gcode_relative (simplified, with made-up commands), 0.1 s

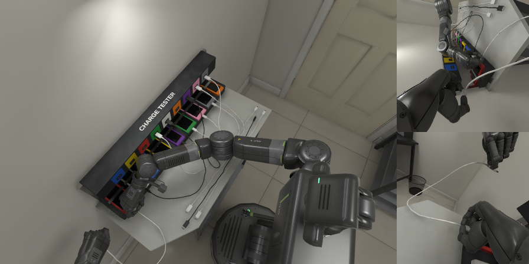R 584 118 54, -6 23 -97, 34 92 20, 0, tips 17 39 107, 19 53 109, 6 45 63, -10 43 56, -22 41 51. L 637 256 200, 69 -17 -71, 24 97 0, 5, tips 18 -33 106, 18 -60 108, 7 -45 62, -10 -43 55, -22 -42 50. Base. Camera 280 191 1049, 17 -44 -88, -94 -34 -1

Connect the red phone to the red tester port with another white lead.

T1 G91 G1 X-1.1 Y0.4 Z0.9
T1 M100 (thumb) -1.1 -13.0 4.0
T1 M100 (index) -2.1 13.0 4.0
T1 M100 (middle) 0.0 1.7 1.4
T1 M100 (little) -0.1 -1.2 4.1
T2 G91 G1 X0.0 Y0.0 Z0.0 A0.0 B0.0 C0.0 S0.0
